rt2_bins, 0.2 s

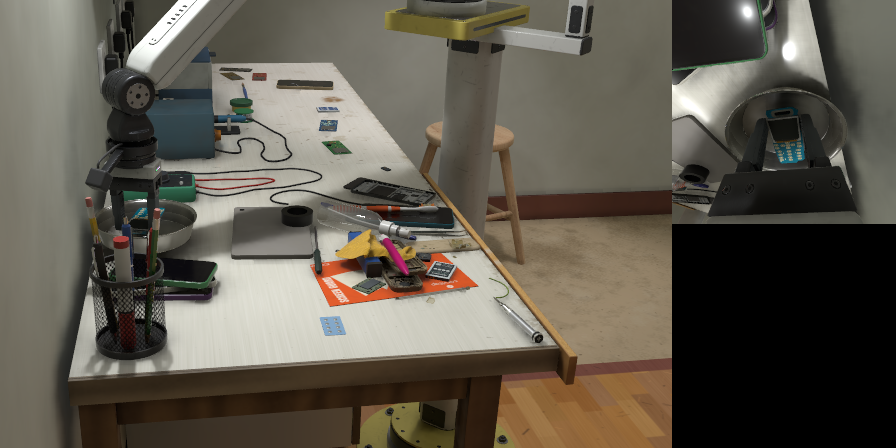R 688 -164 47, 0 0 -100, 48 -88 0, 38. Camera 1462 713 520, -76 -52 -38, -58 82 3

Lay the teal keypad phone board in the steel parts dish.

0 127 128 118 128 128 128 133
